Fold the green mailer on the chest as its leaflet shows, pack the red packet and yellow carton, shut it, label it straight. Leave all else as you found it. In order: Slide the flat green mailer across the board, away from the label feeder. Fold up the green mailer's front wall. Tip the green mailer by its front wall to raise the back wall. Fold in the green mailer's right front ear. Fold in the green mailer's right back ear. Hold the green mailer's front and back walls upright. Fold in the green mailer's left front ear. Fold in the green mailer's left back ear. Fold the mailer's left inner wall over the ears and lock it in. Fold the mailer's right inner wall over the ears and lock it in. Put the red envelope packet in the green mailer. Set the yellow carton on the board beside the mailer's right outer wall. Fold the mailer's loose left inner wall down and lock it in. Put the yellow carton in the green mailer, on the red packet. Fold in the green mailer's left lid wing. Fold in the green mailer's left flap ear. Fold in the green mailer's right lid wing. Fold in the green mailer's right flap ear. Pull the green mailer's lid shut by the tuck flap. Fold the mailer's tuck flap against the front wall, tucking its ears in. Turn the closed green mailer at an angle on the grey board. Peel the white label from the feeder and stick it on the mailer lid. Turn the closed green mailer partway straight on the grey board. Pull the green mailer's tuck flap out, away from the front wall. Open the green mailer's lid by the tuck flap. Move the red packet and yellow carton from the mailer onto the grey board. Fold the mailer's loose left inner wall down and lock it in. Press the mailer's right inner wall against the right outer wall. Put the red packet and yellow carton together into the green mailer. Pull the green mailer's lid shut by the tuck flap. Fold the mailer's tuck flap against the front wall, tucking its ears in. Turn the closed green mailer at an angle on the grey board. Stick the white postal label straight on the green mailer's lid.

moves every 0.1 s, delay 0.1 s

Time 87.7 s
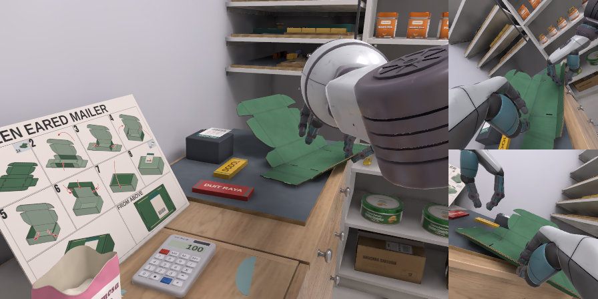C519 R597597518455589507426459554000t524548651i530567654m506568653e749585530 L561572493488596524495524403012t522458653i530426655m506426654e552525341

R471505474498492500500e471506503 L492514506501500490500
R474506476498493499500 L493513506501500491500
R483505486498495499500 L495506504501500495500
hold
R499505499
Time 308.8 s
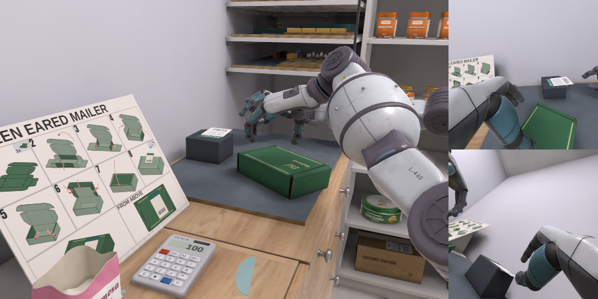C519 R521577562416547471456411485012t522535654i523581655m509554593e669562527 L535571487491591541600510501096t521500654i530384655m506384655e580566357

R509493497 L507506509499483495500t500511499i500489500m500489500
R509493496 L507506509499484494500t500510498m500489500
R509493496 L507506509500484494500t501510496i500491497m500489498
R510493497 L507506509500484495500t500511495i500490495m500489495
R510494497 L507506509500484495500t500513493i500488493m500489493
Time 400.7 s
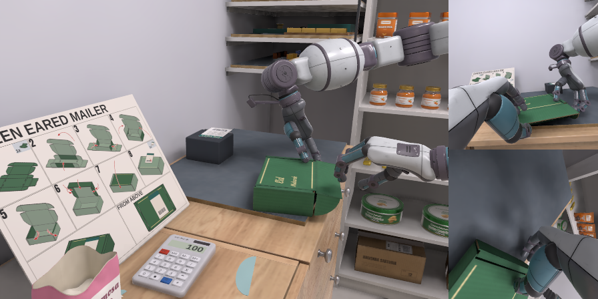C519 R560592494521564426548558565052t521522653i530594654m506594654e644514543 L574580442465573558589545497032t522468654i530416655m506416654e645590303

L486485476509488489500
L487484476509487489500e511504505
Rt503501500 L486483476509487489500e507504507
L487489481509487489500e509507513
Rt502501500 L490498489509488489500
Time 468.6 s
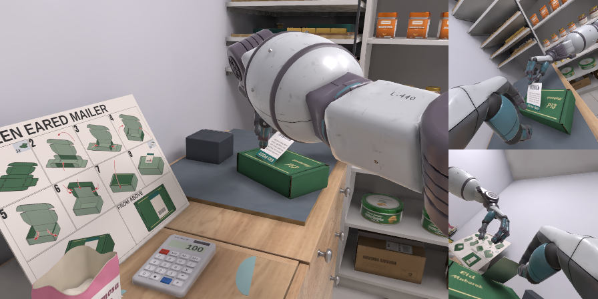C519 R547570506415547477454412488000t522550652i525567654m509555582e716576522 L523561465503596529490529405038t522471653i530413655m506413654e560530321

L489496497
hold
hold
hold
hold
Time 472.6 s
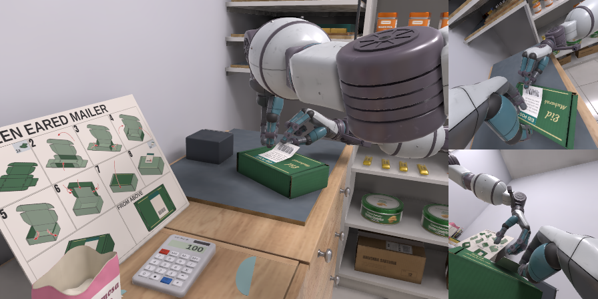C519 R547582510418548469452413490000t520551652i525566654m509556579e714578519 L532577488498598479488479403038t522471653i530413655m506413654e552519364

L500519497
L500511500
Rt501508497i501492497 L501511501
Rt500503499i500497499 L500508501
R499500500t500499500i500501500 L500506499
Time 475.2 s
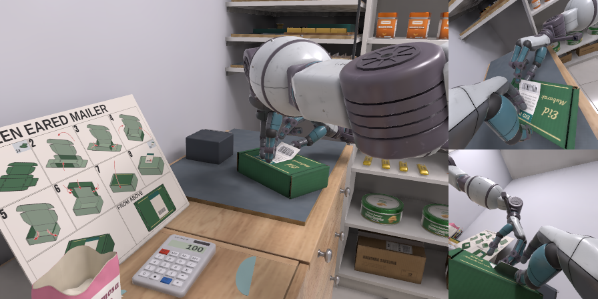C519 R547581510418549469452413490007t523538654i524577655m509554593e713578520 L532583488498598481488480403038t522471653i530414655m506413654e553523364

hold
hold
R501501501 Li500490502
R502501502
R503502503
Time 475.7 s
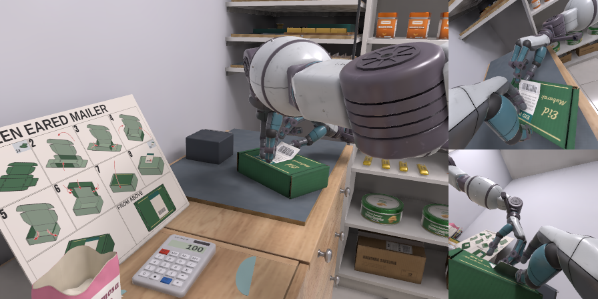C519 R547581510418549469452413490007t522539654i524577655m509554593e714578520 L532583488498598481488480403038t522471653i530414654m506413654e553523364

R504501504e504498503
R504502504e504498503 Li501490501
R503501504
R503502503
R503501503
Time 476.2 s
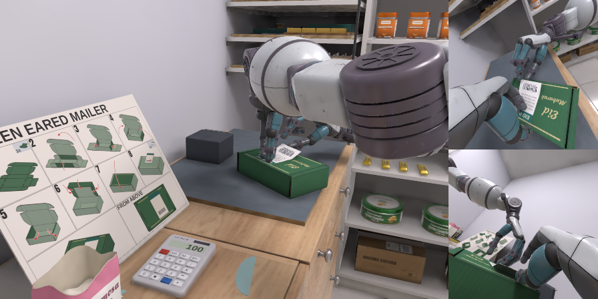C519 R549581512418549469452413490007t522539654i524577655m509554593e716577520 L532583488498598481488480403038t522471653i530414654m506413654e553523364

R502501502
hold
Li500490501
hold
Li500489502
hold
R504499504 L500503500
R513497510e511501498 L500500500
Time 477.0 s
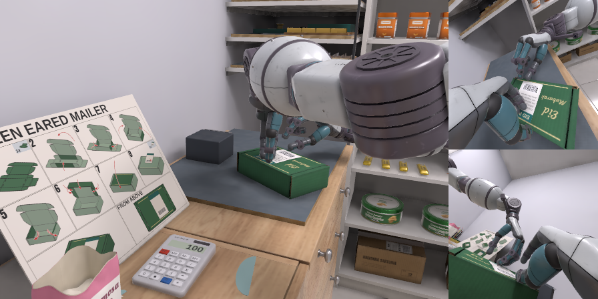C519 R550581512418549469452413490007t522539654i524577655m509554593e717577520 L532583487498598480488480403038t522471653i530413655m506413654e553523363

R520494515e517500498 L500496501
R523494516 L500494501
R524489513t499497500i499503500 L506493507502500500500i500497500
R526485507t499494500i499506500 L516496518508500499500i500505499
R528480503t499491500i499509500 L524499527513500498500i500509498e506514500
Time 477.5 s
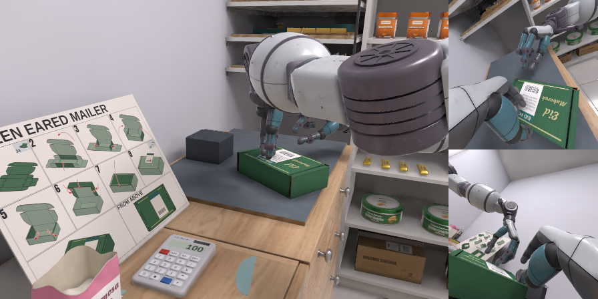C519 R561577519418549469452413490009t522537654i523579655m509555593e727575522 L534580490498598482488482402043t522471653i530403656m506413654e553524364

R529478501t500489500i499510500 L526500530515500498500i500508499e507517500
R523482501t500489500i499510500 L521506524512500499500
R512492500 L512518513i500502500
L503520503
L498512500
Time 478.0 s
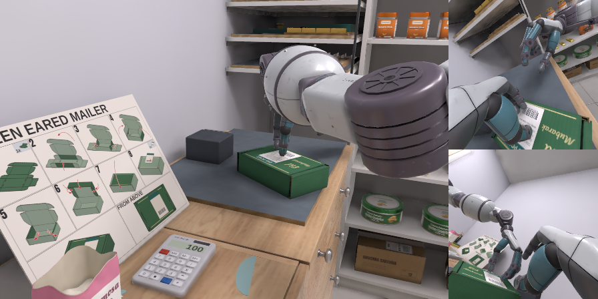C519 R571569519418549469452413490030t521523654i522592655m509555593e737570524 L544584501500600499488499401038t522471653i530413655m506413654e557531364

hold
hold
Lt498500500
hold
hold
Lt498499500
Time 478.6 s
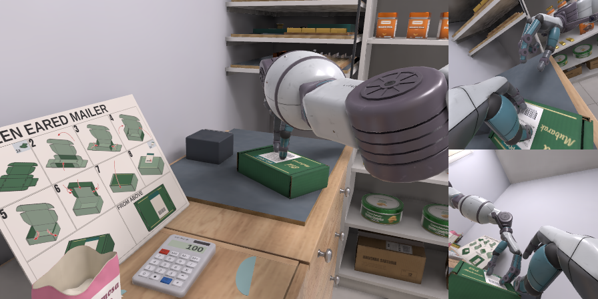C519 R571569519418549469452413490030t521523654i522593655m509555593e737570524 L543584501500600500488500401038t522471653i530413655m506413654e557531365

hold
R499501501
Li499500500
Lt497499500
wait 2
L502498498
L506490497i501500500
L509488494495500501500
R500499500 L510491490489500502500t501500500
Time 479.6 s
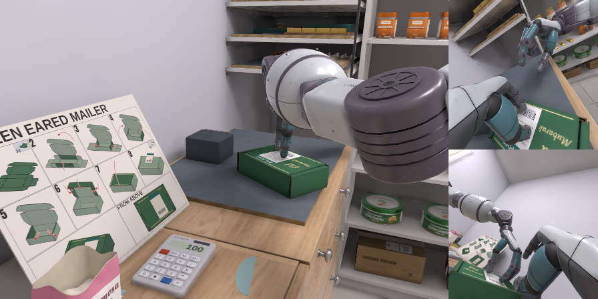C519 R571569519418549469452413490030t521523654i522593655m509555593e737570524 L545582500500600497488497401037t519471653i530413655m506413654e556529363

L512495488486500502500t502501500
L510498488486500501500
L506507493490500500500
L502515497e500499505
L501514499
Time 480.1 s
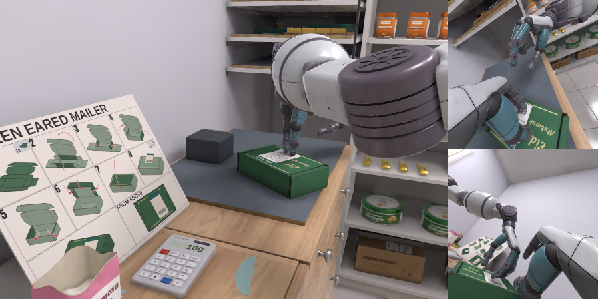C519 R571569519418549469452413490030t521523654i522593655m509555593e737570524 L549583495498598479488479403038t521471653i530414654m506413654e554525368

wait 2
Li500498501
hold
Li500497501
L499503499
L499497498i500496501
L498490497
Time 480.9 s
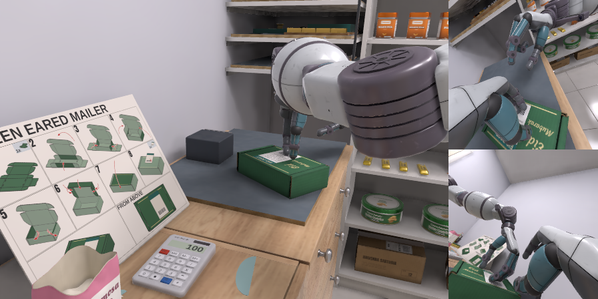C519 R571569519418549469452413490030t521523654i522593655m509555593e737571524 L549583495499598480488480403038t521471653i530414654m506413654e554524368

L497483497
L496479495i499500500
L490470485i500502499
L483461475
L477454469e490475473
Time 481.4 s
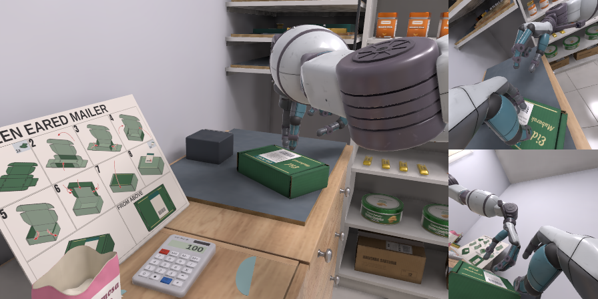C519 R571569520418549469452413490030t521523654i522593655m509555593e737571524 L546572490498598479488479403038t521471653i530412655m506413654e551518362

L479457469
L486472480
hold
L500500500
hold
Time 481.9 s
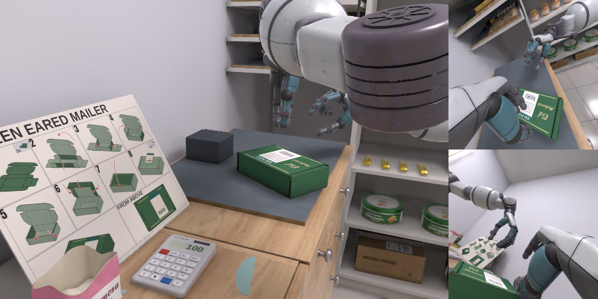C519 R571569519418549469452413490030t521523654i522593655m509555593e737571524 L539558480498598480488480403038t521471653i530413654m506413654e549512355

R501499500t500501500i500499500 L500498499t500502500i500497500m500497500
R506497497t500498500i499503500 L504495494t500506500i500494500m500494500
R511495496t500494500i499506500e512495501 L508491490t500509500i500491500m500491500
R514494496t501491500i500510500 L510488488t500511500i500490500m500490500
R515494496t500489500i500511500e514498496 L511488487t500511500i500489500m500489500
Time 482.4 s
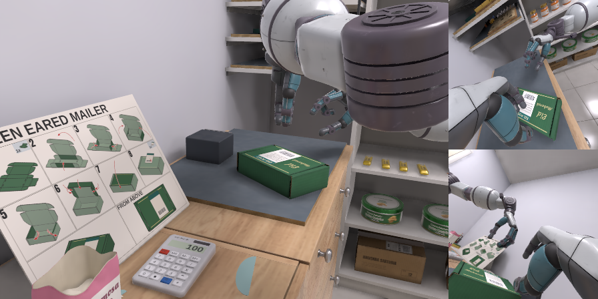C519 R574567519418549469452413490036t521519654i521597655m509555593e740569524 L541555478498598480488479403052t521478653i530406654m506406654e549511352

R514495496t500488500i500511500e513503491 L510488487t500511500i500489500m500489500
R514495496t500488499i500511499 L510488487t500511500i500489500m500489500
R514494496t500488499i500511499 L509488487500500500500t500512500i500489500m500489500
R514494496t500491500i500509500 L510489487t500512500i500489500m500489500
R514494495 L511488487t500512500i500489500m500489500
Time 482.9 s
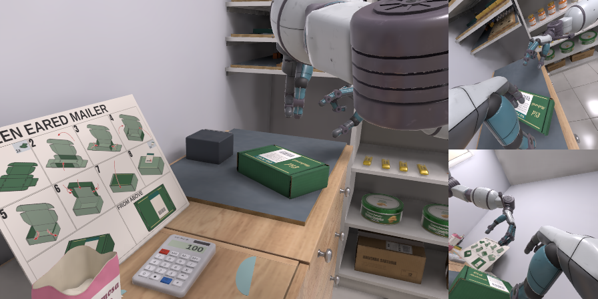C519 R581564517418549469452413490062t521502653i521615654m509555593e748568522 L546549471497598480488480403087t521495653i530388655m506388654e549509345

R513495496 L510489488t500511500i500489500m500489500
R509497498 L506493492t501510499m500489500
R503499499 Lt501510498i500491499m500489500
Lt500508498i500492498m500491499
Lt500505498
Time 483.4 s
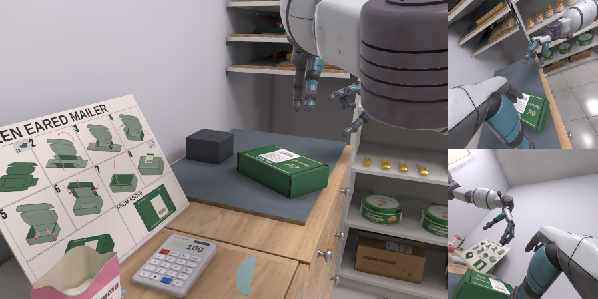C519 R586563515418549469452413490068t521498654i521618655m509555593e751567521 L550545467497598480488480403119t522513652i530371654m505371654e549508342

hold
hold
R501500499
R501500499 L500500500
R501500500
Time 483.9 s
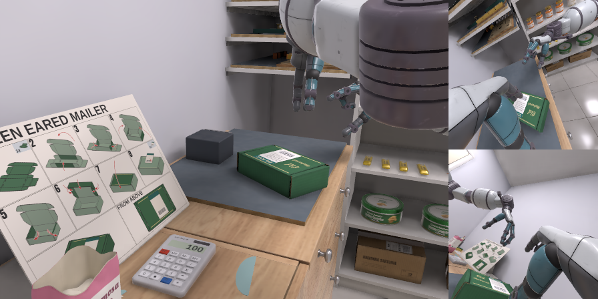C519 R586563515418549469452413490068t521498654i521618655m509555593e751568521 L550545467498598480488479403119t522516651i530371654m505367653e549508342

hold
hold
hold
hold
hold
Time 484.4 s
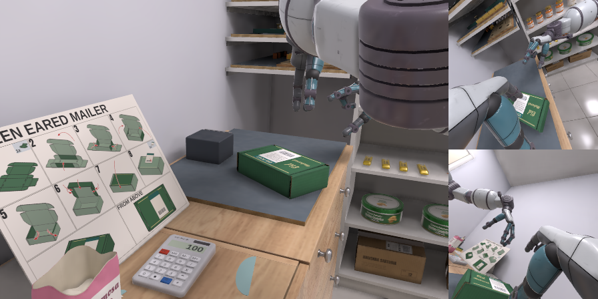C519 R586563515418549469452413490068t521498654i521618655m509555593e751567521 L550545467498598480488479403119t522516651i530371654m505367653e549508342

hold
hold
hold
hold
hold
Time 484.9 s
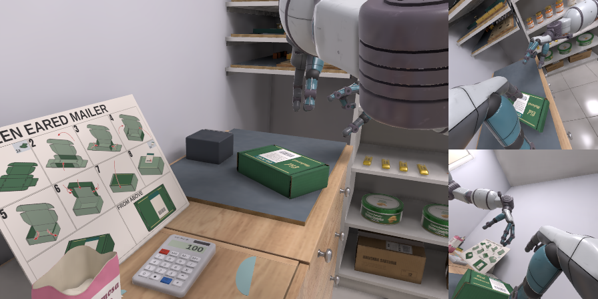C519 R586563515418549469452413490068t521498654i521618655m509555593e751567521 L550545467498598480488479403119t522516651i530371654m505367653e549508342

done
